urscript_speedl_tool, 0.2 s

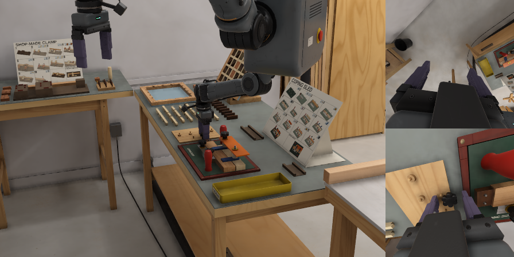R 32 851 2103, 1 100 0, 28 0 -96, 58. L -268 290 1265, 0 100 0, 47 0 88, 94. Base. Camera 883, -1 36 93, 100 2 0

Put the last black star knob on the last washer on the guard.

speedl(in_tool([0.001, -0.004, 0.002, 0.00, 0.00, 0.00]), a=5) # right
rq_move(206) # right
speedl(in_tool([0.000, 0.000, 0.000, 0.00, 0.00, 0.00]), a=5) # left
rq_move(0) # left
set_base([0.000, 0.000, 0.00])
